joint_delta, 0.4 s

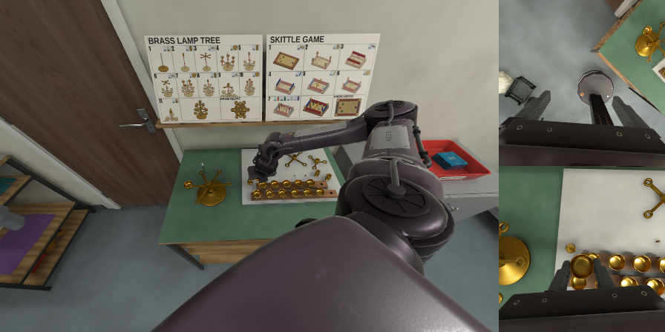R joints 74 75 -104 112 -50 -36 147, 446 -371 124, 36 -19 -91, -47 -88 0, 40. L joints 162 38 -136 110 -81 50 144, 416 231 503, 0 0 -100, 0 -100 0, 110. Torso joints 844. Base. Head -39 50. Camera 115 -49 751, 50 -40 -77, -62 -78 0

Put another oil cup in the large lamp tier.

R510355515434484513460490 L500502500502501499501500 T501 B500500500
